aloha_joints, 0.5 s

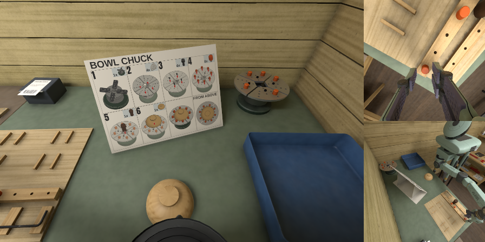R joints -91 102 87 36 86 102 113, 429 659 917, 0 -1 -100, -85 -52 1, 31. Torso joints 597. Base. Head -2 45. Camera 237 -3 1329, 71 -2 -71, -3 -100 0
[-1.590, 1.774, 1.514, 0.623, 1.496, 1.775, 1.976, 0.26, 0.597, 0.000, 0.000, 0.000, -0.035, 0.785]

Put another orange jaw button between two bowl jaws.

[-1.626, 1.752, 1.511, 0.691, 1.497, 1.741, 1.945, 0.20, 0.597, 0.000, 0.000, 0.000, -0.037, 0.786]
